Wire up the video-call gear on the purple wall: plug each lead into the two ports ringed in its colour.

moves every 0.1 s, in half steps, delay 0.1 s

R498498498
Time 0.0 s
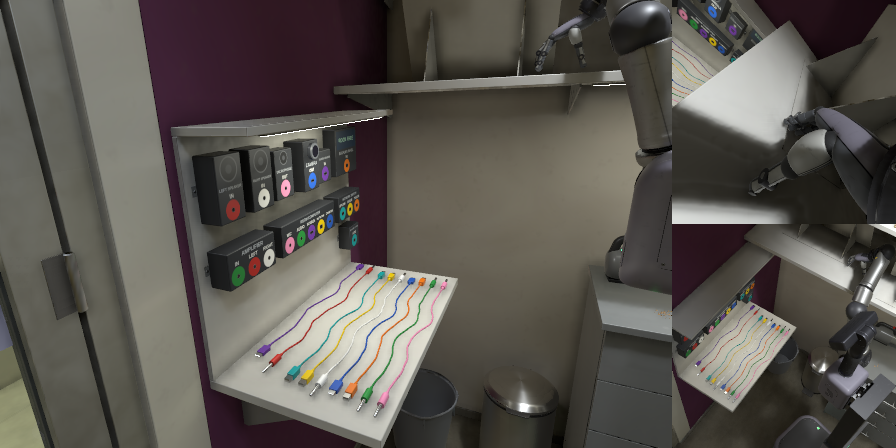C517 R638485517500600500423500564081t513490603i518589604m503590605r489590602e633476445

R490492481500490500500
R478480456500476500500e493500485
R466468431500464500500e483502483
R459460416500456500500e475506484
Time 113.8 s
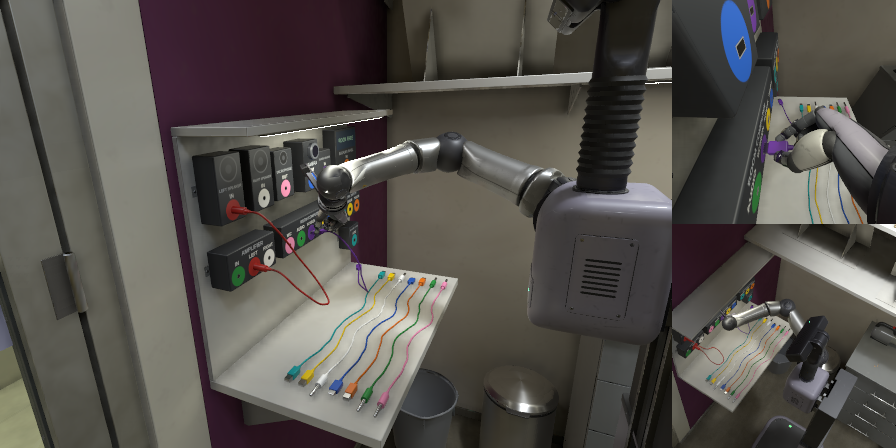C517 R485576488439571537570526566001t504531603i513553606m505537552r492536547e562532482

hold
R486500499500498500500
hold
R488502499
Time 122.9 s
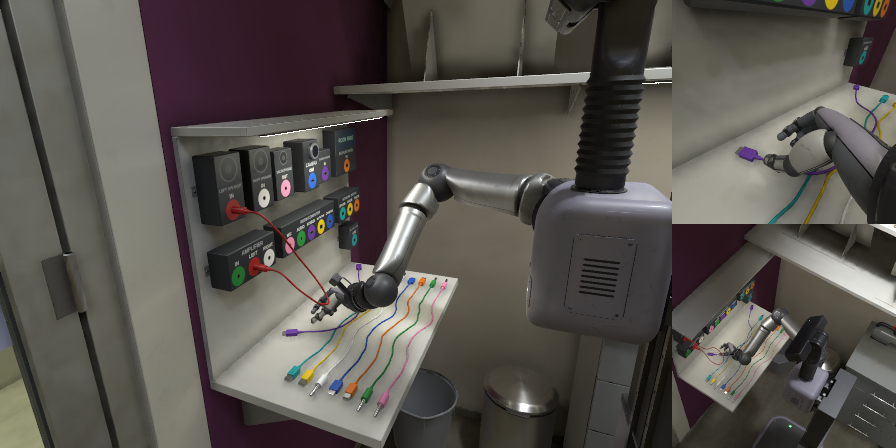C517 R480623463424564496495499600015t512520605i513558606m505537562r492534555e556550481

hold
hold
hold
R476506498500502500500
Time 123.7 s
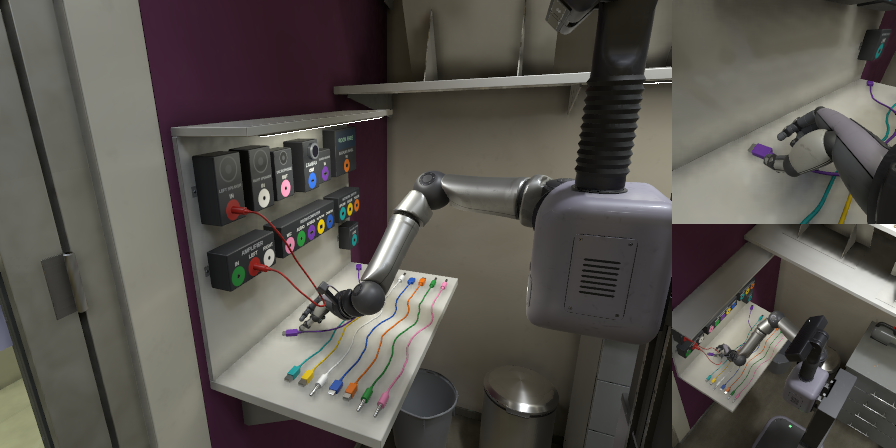C517 R473626462424564495494500600015t512520605i513558606m505537562r492534555e553553478

R476534496
R488524499
R494514497
hold
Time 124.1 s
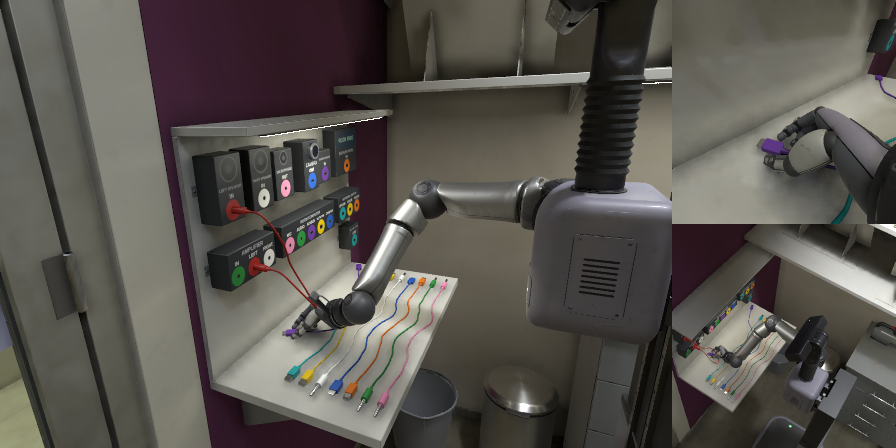C517 R469631462424564496494500600015t513520605i513558606m505537562r492534555e549557474

hold
hold
Rt499505500i500495500
Rt499506500
Rt499506500i500494500
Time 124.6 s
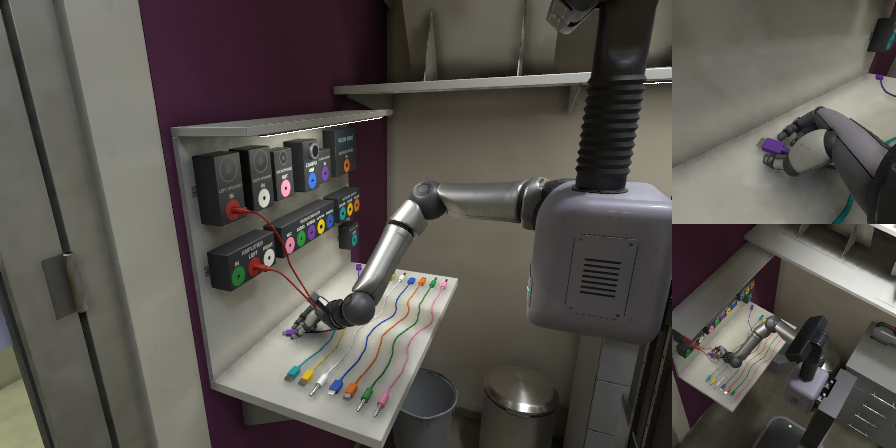C517 R469631462423564496494500600014t514521605i513558606m505537562r492534555e549557474

Rt499506500i500494500
Rt499506500i500493500
Rt499503499i500496499
Rt499508497i501490497m500500499r500500499
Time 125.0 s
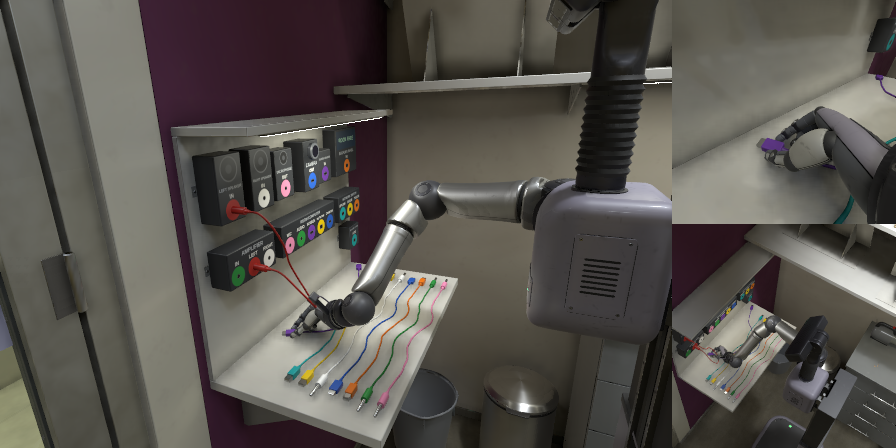C517 R469631462423564496494500600007t514526605i513554607m505537562r492534555e549557474

Rt500512496i502486495m500500497r500500497
R502502498t500515496i502485495e502506502
R502494498t500514496m500500497e505500506
R502484498m500500497r500500498
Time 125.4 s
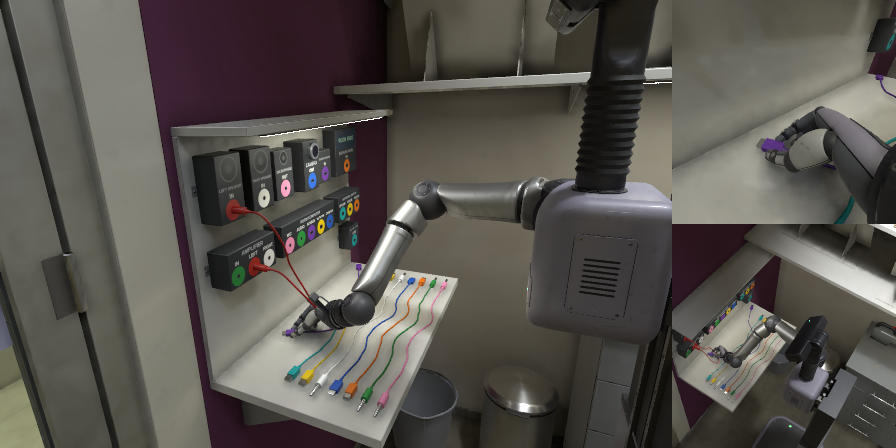C517 R469631462423564496494500600006t514526605i513552606m505537560r492534553e549557474

R502470498r500500498
R500458498t500510497i502489497m500500497r500500498
R500464496t500507498i501492498r500500498
R500476498m500500498r500501498
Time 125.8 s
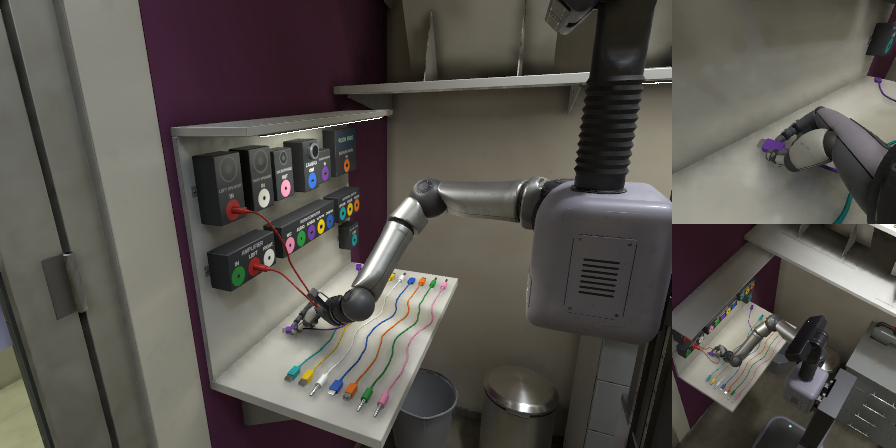C517 R469628462424564496494500600006t513527605i513552606m505537557r492534551e550556475

Rr500501499
hold
hold
R506466501498504500500t501509498m500500501
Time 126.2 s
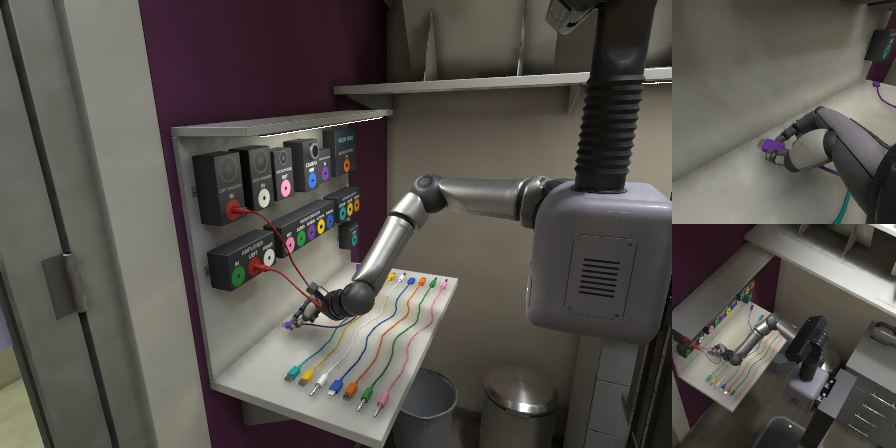C517 R469626462424564496494500600006t513526605i513552606m505537555r492535549e551554476

R512434505498506500500t501510497i502490497
R519398516496512498500m500500499r500501499
R528380524494518497500
R545370532492528495500
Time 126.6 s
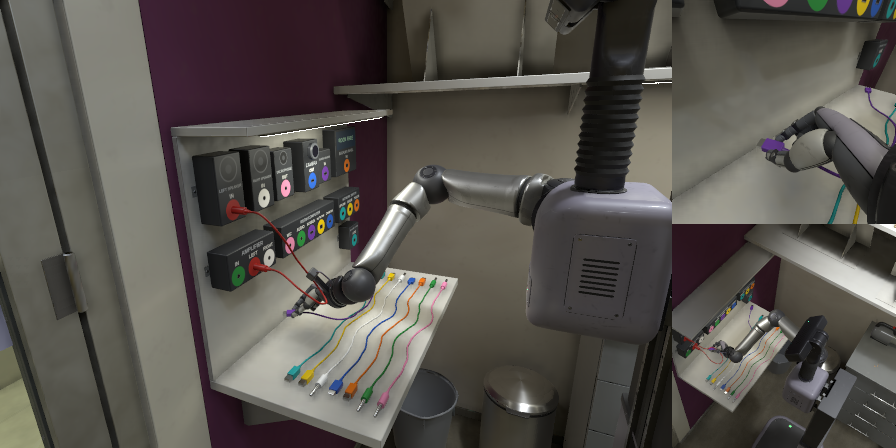C517 R471616463424565498498501600006t513526605i513552606m506537555r492535549e552549478

R565370538491534493500e559426537
R585376539491542493500t501511497i501488496e565434538
R599384545494548496500t501513497i501487496m500501499r500500499
R600392551500550500500t501514496i502485495
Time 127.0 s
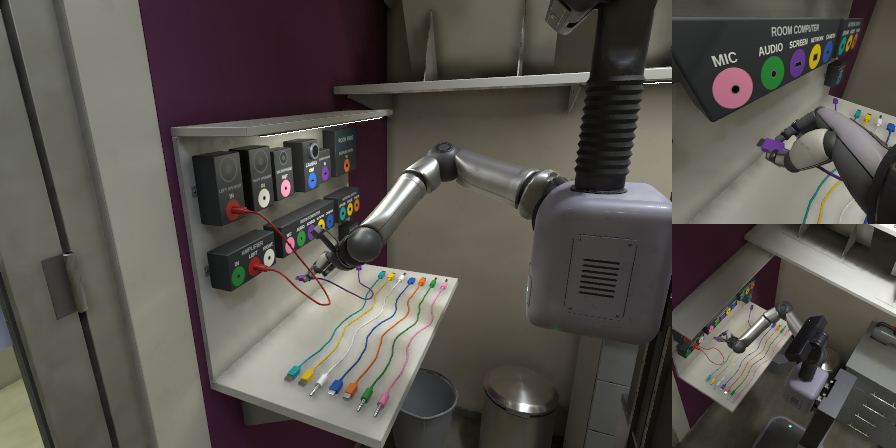C517 R480597470426567508516506599006t513526605i513552606m506537554r492536548e560537483

R592400556506548504500t502516495i503484495m500501499
R559414561507542507500t502517494i503483494m500500499r500501499
R529430563507534507500t502518494i503482493
R506454549506522504500
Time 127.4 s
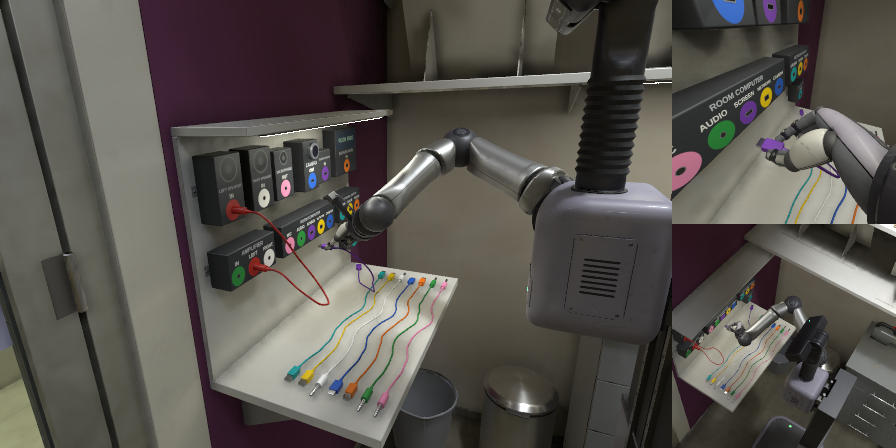C517 R493582479429565527539505592006t513527605i513552606m506538553r492536547e570530487

Rt501513496i502486495
Rt501509497i502491497
R500496502502502500500
Rm500500501r500499501
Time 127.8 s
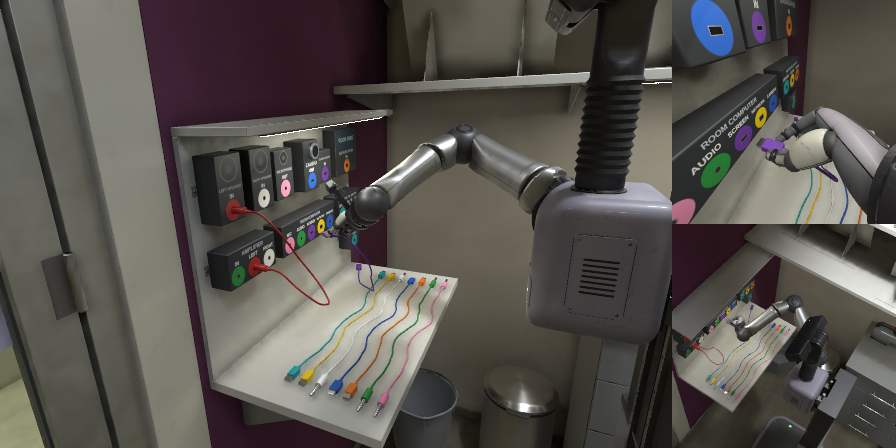C517 R493578485430564533545504589006t513526605i513552606m506538553r492537547e571528488

Ri501490497
R498498498
R488494499500500498500
R476490502501498494500
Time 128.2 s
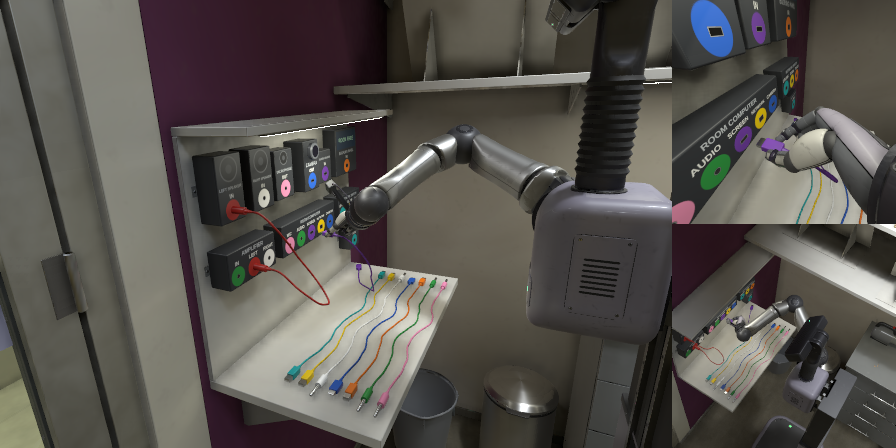C517 R493578485430564533546504589006t513526605i513552606m506538554r492536548e571528487

R471492506
R471496508
R479502510
R485504509
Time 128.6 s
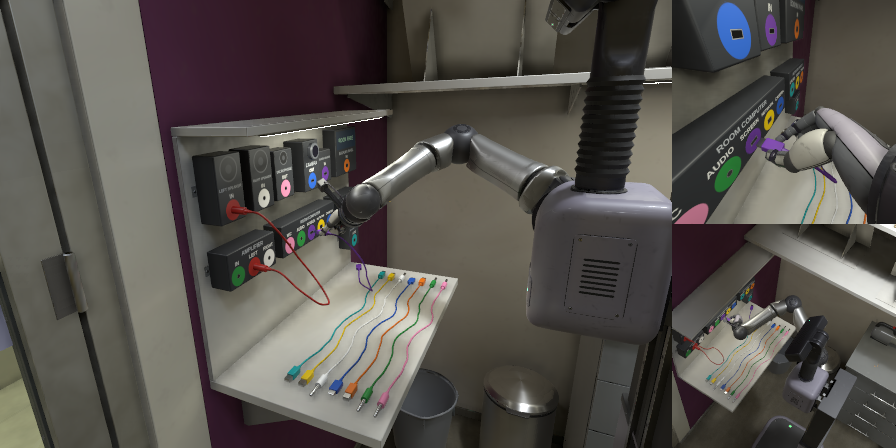C517 R489577486432565533545502589006t513526605i513552606m506538554r492536548e569528486

R491506507
R494504505
R494502501
R496498500
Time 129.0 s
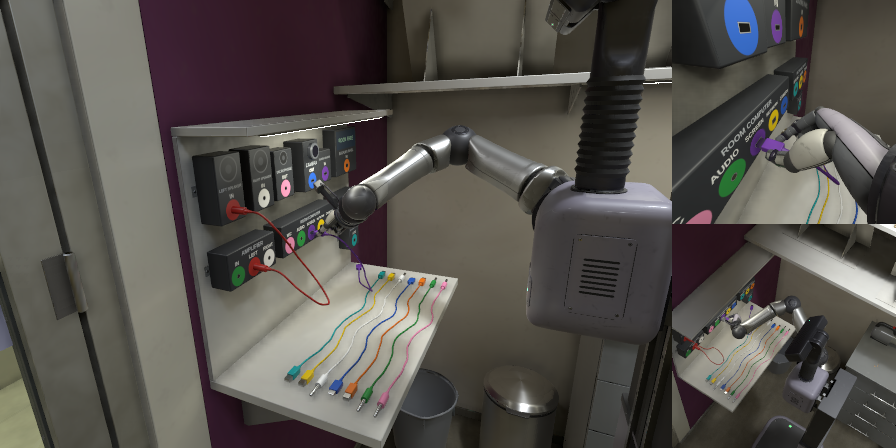C517 R487578487432565533545502589006t513526605i513552606m506538554r492536548e568529486

hold
Rt501510497
Rt501510498
Rt502511497i502489496
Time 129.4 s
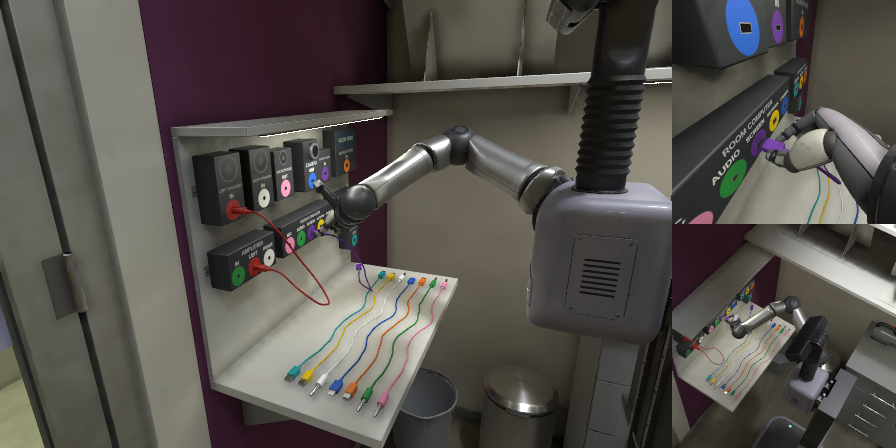C517 R487578487432565533545502589006t513526605i513552606m506538554r492536548e568529486

Rt502513497i502487496m500500499
Rt502514496i502486496r500501499
Rt502516495i503484495
R496500500498502502500t503522492i504478491
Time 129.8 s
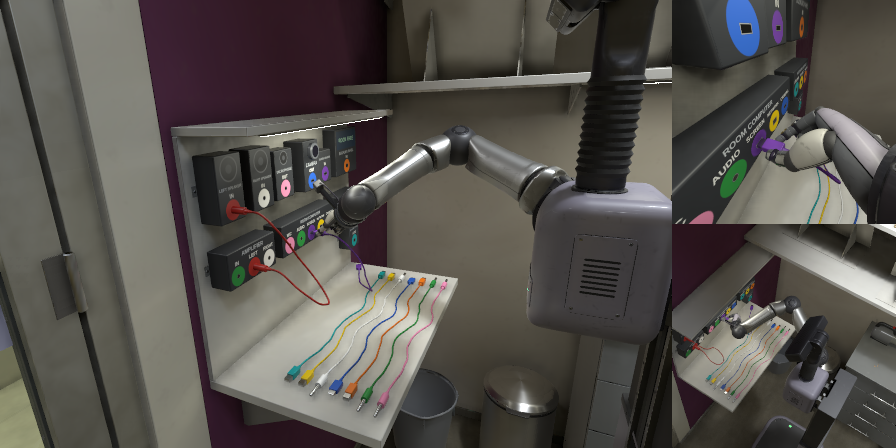C517 R487578487432565533545502589006t513527605i513552606m506538553r492536547e568529486

R490500501491506507500t503528488i505472487
R484500501489508507500i505472486
R482500500502508500500t504528488
R482500500508508495500
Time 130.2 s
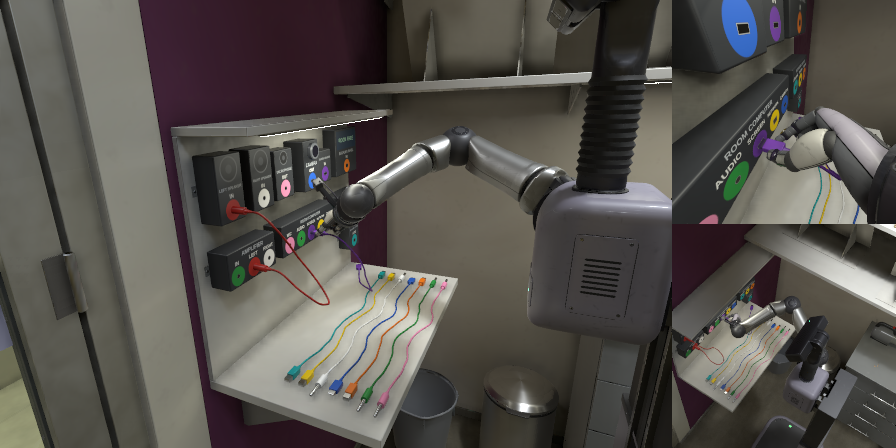C517 R486578488431565532547507588005t512528605i513552606m506538553r492537547e568529486

R484502501500506500500
R484504503492504505500
R486504503492502505500
R486504503500502500500
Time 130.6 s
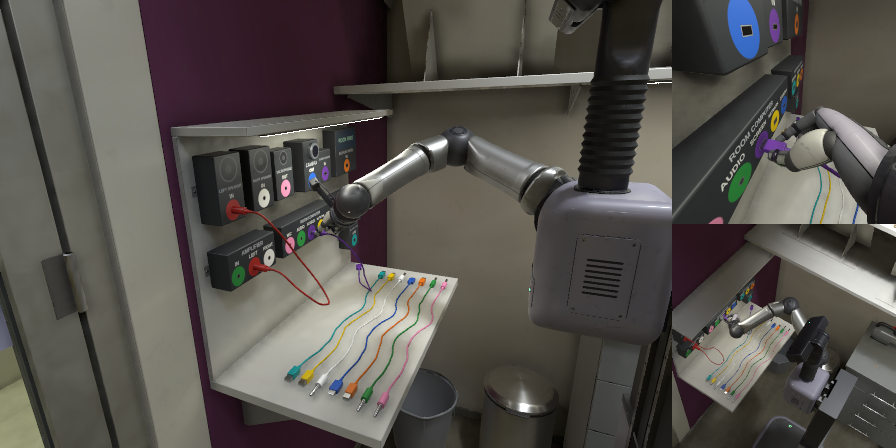C517 R486578488432565535550506586004t511528605i513552606m506538553r492537547e566529484

Rt508527488
hold
hold
hold
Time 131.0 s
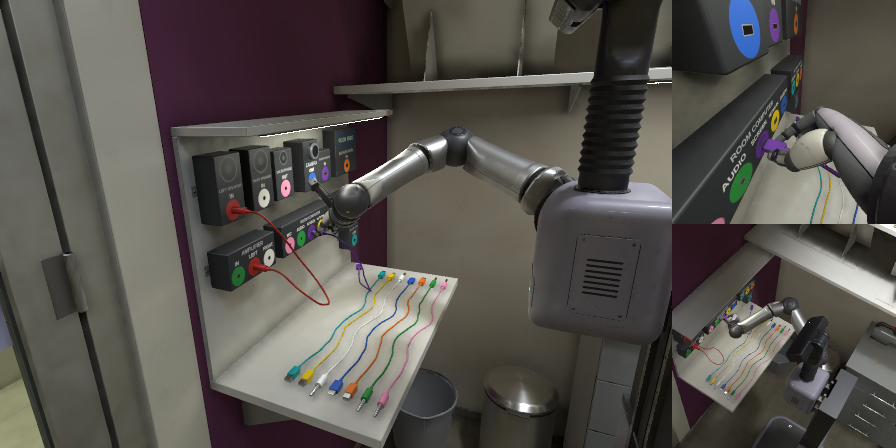C517 R486578488433565536551505586004t512528605i513552606m506538553r492537547e565529484

Rt508531485i507468483
Rt509538478i509462476
R484504503t509538477i509461475
R482504504
R480506504500502500500t509538477
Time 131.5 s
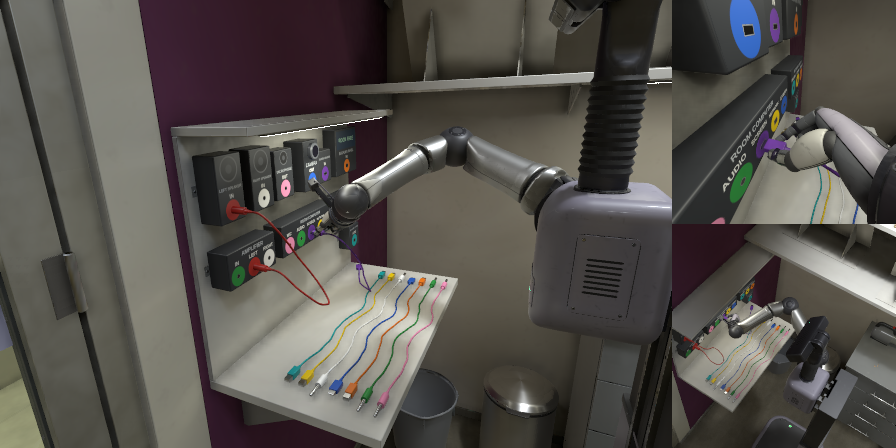C517 R485578488433565536551505586004t512529604i513553606m506538553r492537547e565529484

R477506506
R475506506t510536478i510460474
R475506506500502502500t510535479i510459474
hold
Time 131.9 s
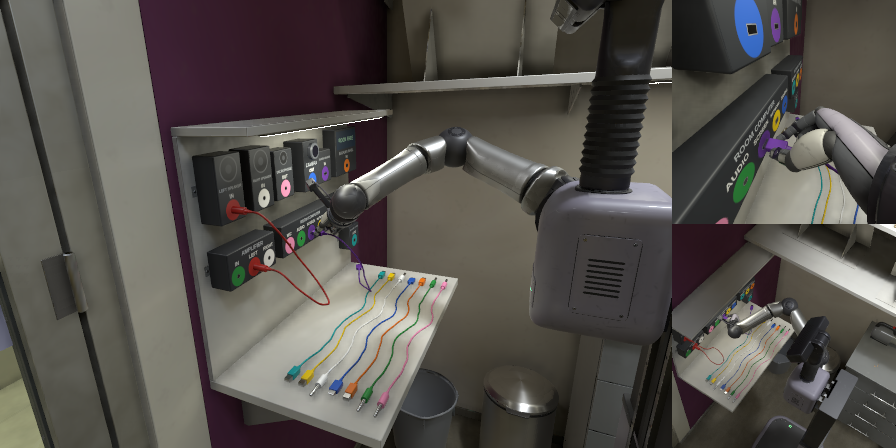C517 R485578488434565537552505585003t511531603i512554606m506538553r492537547e564529483

Rt507535478
hold
hold
hold
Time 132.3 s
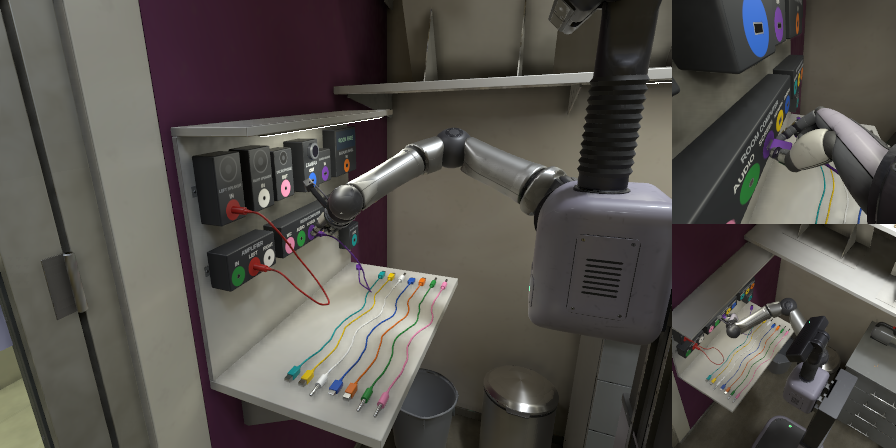C517 R483578488433565537553505585002t511531603i512555606m506538553r492537547e563530483

hold
R498502504502490496500t506530484i508462480
R504500504504480494500t504521490i505472488
R506500504506480497500t501508498i501490498
R504500502t499500500i500501500
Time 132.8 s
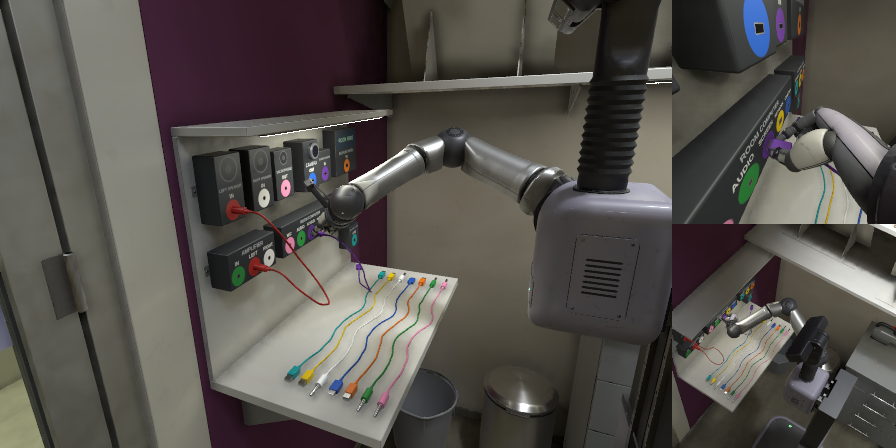C517 R484578489433565535549503587003t511531603i513555606m506538553r492537547e565529484

Rt500499500i500502500
Rt500498499i500504499
Rt500497499i500504499
Rt501493500m500499504r500498504
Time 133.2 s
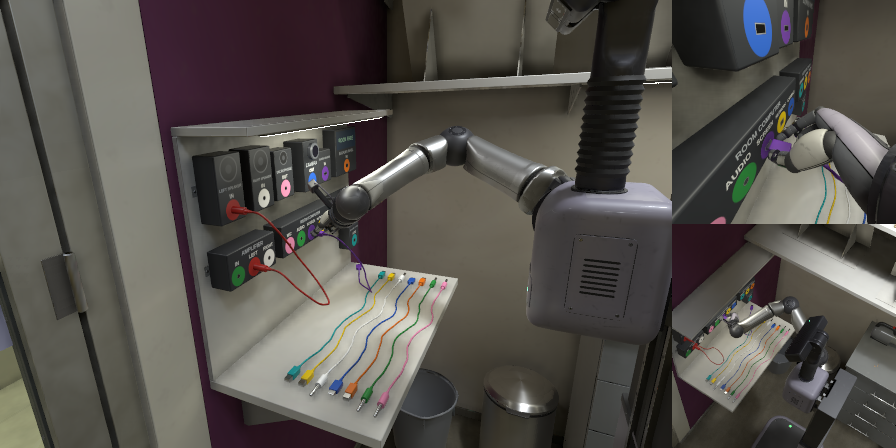C517 R484578489431565533545502589008t511527604i513558606m506538553r492537547e566529485

Rt502493501i500501500m500498506r500497505
R502498496t501496501i500498500m500499507r500498505
R511502491m500500505r500499505
R523506486
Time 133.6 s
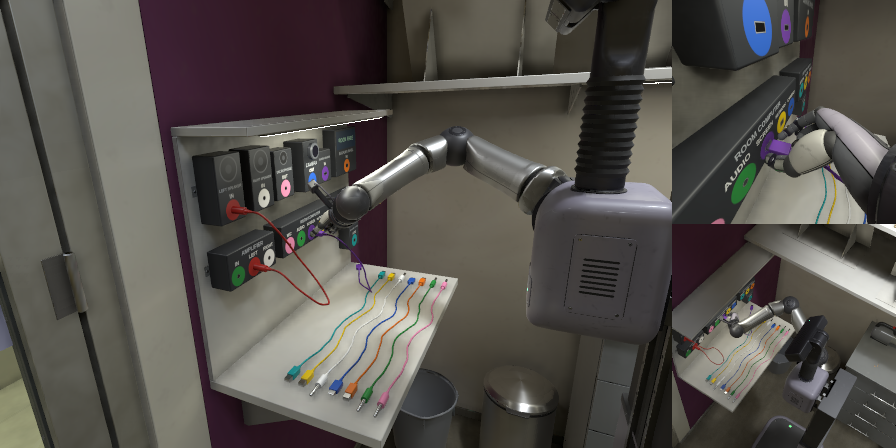C517 R484578489431565533545502589014t512521604i512559606m506536558r492534551e567529485

R534508481m500500502e513506511
R536508479r500500501
R528506482r500500501
Rm499501501
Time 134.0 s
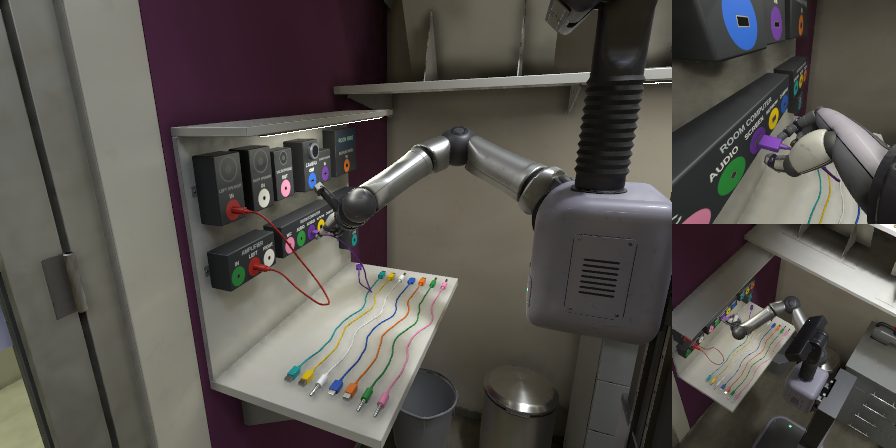C517 R488579487431565533545502589013t512521604i512558605m506536561r492534555e568529486

hold
R502500496t500504500i500495500
Rt500505500
Ri500494500
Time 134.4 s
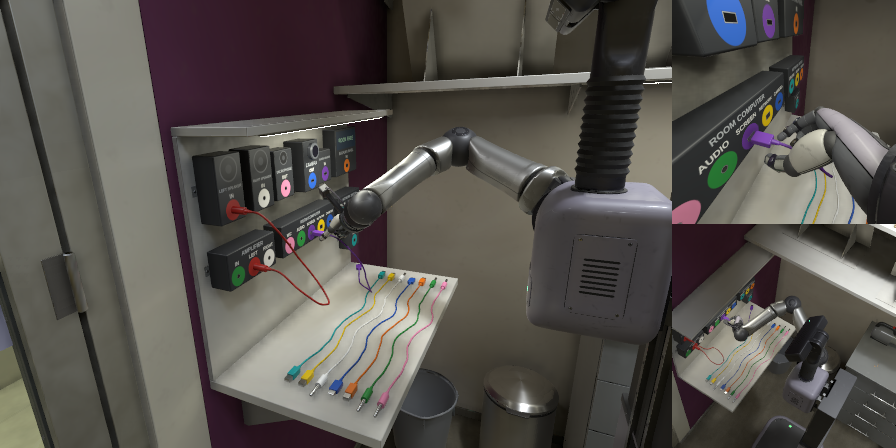C517 R490580486431565533545502589013t512522604i513557606m505537562r492534555e569529487

Rt501504500i501494500
Rt501504500i501494500
Rt500504500i501494500
Rt500504500i501494500
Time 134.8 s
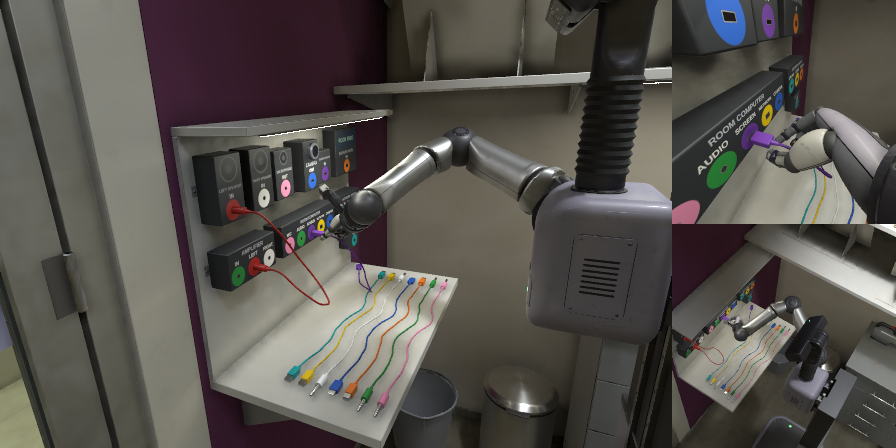C517 R490580486431565533545502589004t513527604i513550606m505537562r492534555e569529487

Rt500504500i501494499
Rt500504500i500496499
Rt500501500
Rt500507498i501491497m500500499r500500499
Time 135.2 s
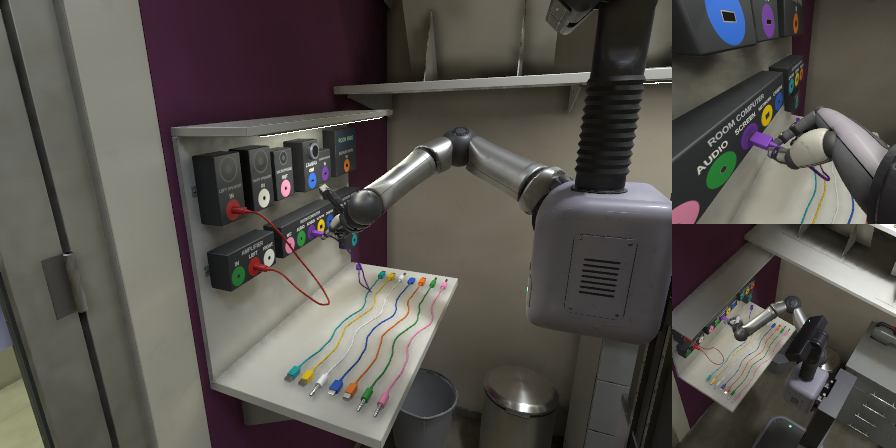C517 R490580486431565533545502589000t513531605i514546606m505537562r492534555e569529487

Rt502513495i503484494m501500497r500500497
Rt502517493i504480492
R498494498m500500497
R496492498t501508497i502491496m500500497r500500498
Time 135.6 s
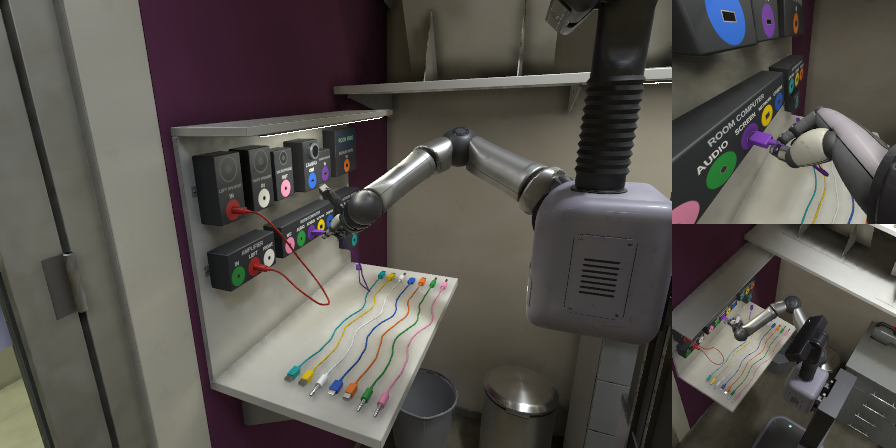C517 R490580486431565533545502589000t513535603i514540604m505537560r492534553e569529487

Rt501505499i501493498r500500498
R496494498t502506498i501492497m500500497r500500498
Rt502508498i500490496r500500498
Rt503511496i502488495m500500498r500500498
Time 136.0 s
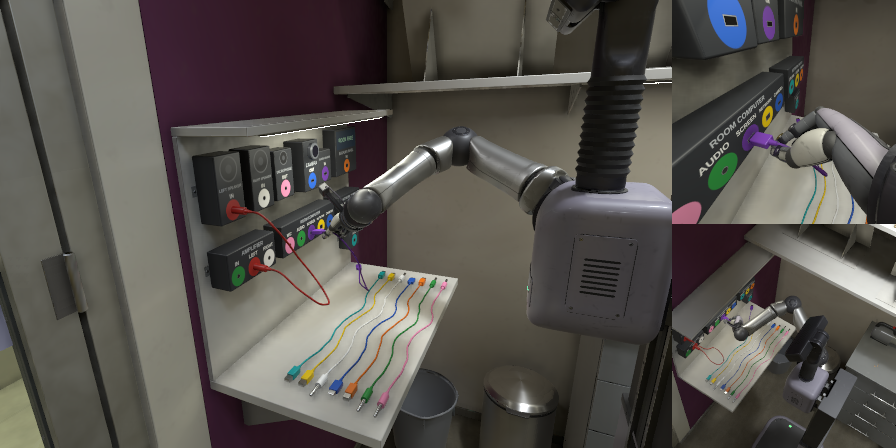C517 R490579486431565533545502589000t511534604i515541605m505537557r492534551e569529486

Rt504513496i503486494m500500498r500500498
Rt504516494i503485492m500500498r500501498
Rt504517494i503483492
Rt505517493m500501498
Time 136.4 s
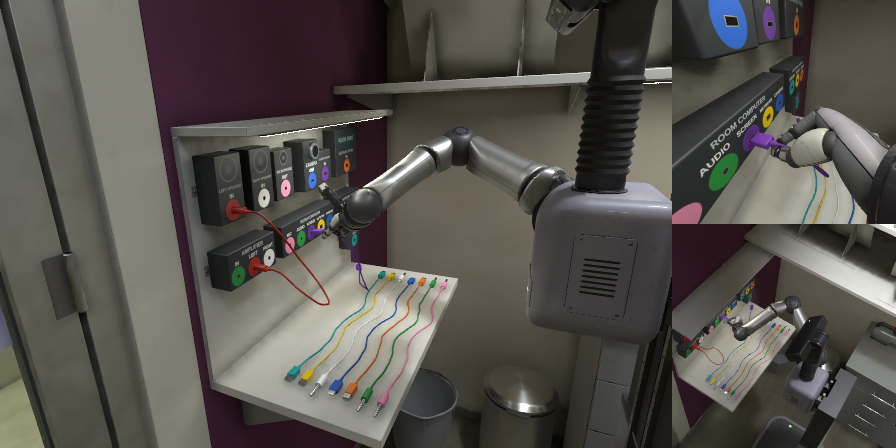C517 R490579486431565533545502589000t509534604i515540604m505537554r492534549e569529486

Rm500501499r500501499
R500502498t506516494
R500506496
R500510496r500501499
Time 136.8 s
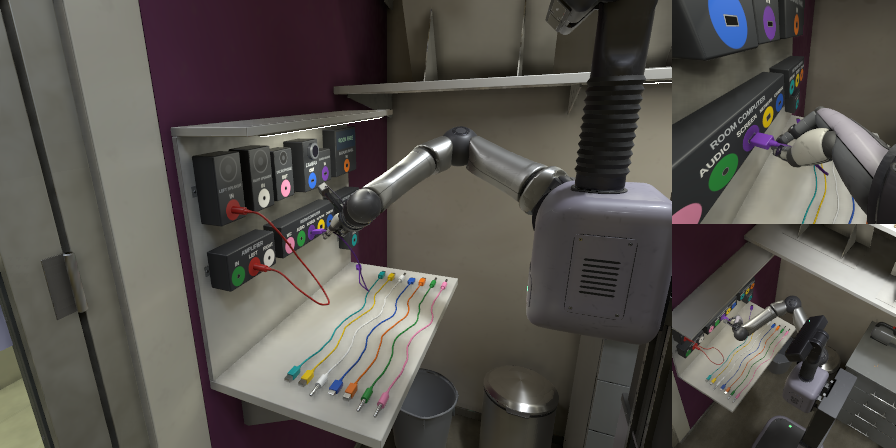C517 R490579486431565533545502589000t508537603i515539604m505538553r492535547e569529486

R500512496t506514494r500501500
Rt506506498i501494497m500499503r500500502
Rt505495501i499508501m500498506r500498506
Rt505488501i498515501m500500507r500499506
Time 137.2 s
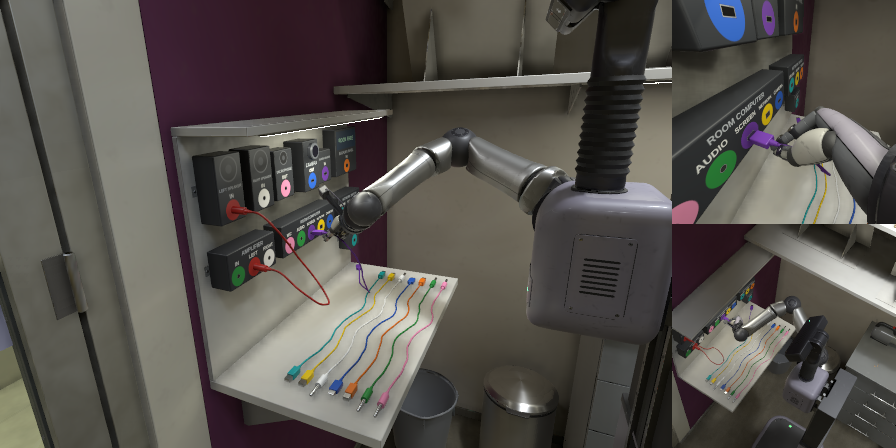C517 R490581486431565533545502589000t508537603i515538604m505538553r492536547e569530487

Rt505487501i497515501m500500505r500499505
Rt503492501m500500506r500499504
Ri499506501
Ri499504500m500500502
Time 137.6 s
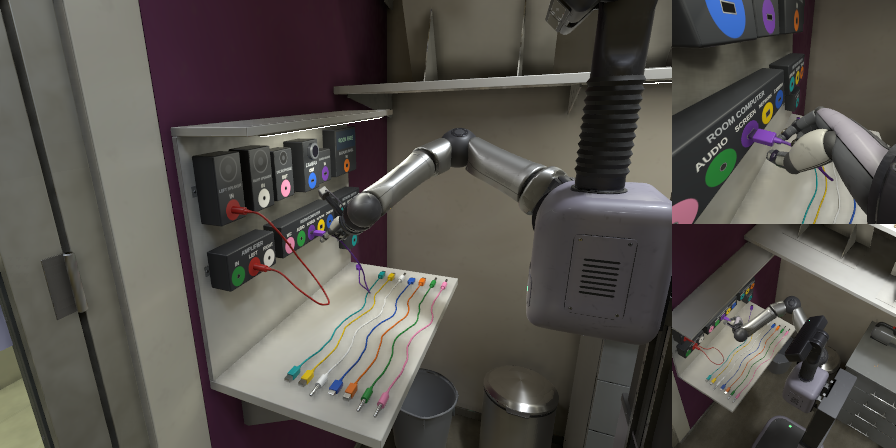C517 R490581486431565533545502589007t513526604i513552605m505537561r492534554e568530487

R500496498i499503500
R502490496m500500499
R504486496i500499500
R504486494i500498500
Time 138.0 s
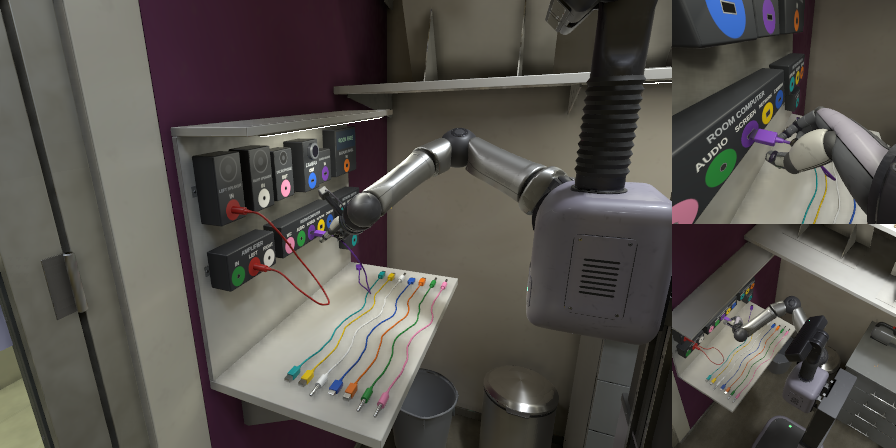C517 R490581486431565533545502589009t513525605i512556605m505537563r492534555e569530487

hold
Ri500498500
Ri500499500
hold
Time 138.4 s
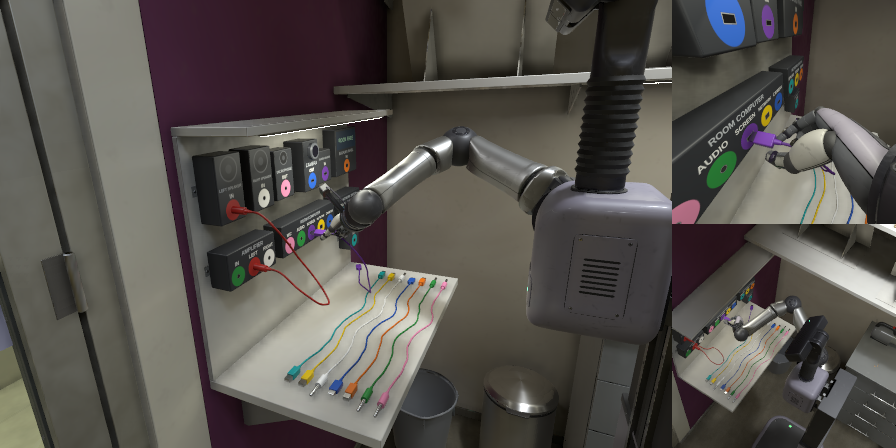C517 R490580486431565533545502589008t513525605i513554605m505536562r492534555e569529487

hold
R502498500t500502500i500499500
R502496502t501506499i501495499m500500499r500500499
R504496504t501510497i502491497m500500497r500500497
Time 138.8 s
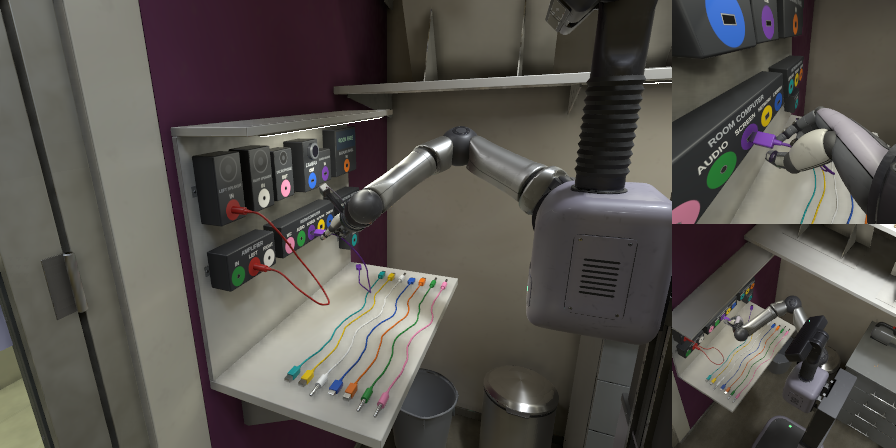C517 R490580486431565533545502589007t513526605i513554605m505536562r492534555e569529487

Rt501511497i502489497
R502496502t500506498i500495498m500500497
Rt500501500i499500500m500500497r500500498
Rr500500498
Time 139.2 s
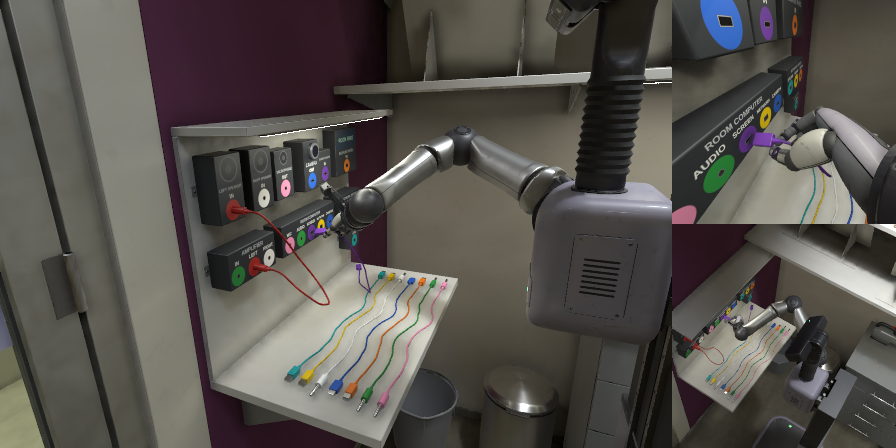C517 R491579486431565533545502589000t512532603i514547603m505537559r492534553e570529487

Rm500500497
R500498498t501501500i500499500r500501498
Rt501502500
Ri500498500
Rt501503499r500501499
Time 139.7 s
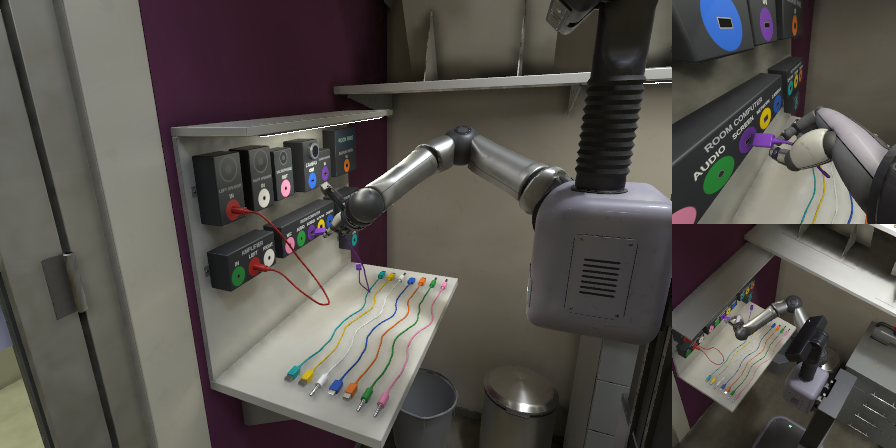C517 R491579487431565533545502589000t512532604i514548604m506537556r492534550e570529487

Rt501503499i500497499
R503500494500498498500t501504499m500501499
R520510478500494498500
R533524461500486498500i500497499r500500499
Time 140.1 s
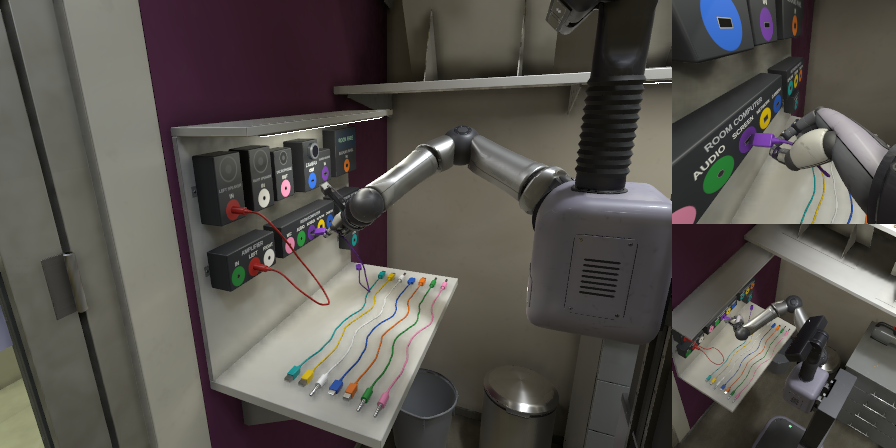C517 R491579486431565532544502590000t512534603i514546604m506537555r492535549e570529487

R529550442500476498500m500500499
R512576435500464498500i500499500
R487602437500456496500t500499502i499502502m500499508r500498507
R467620441500452496500t500500502
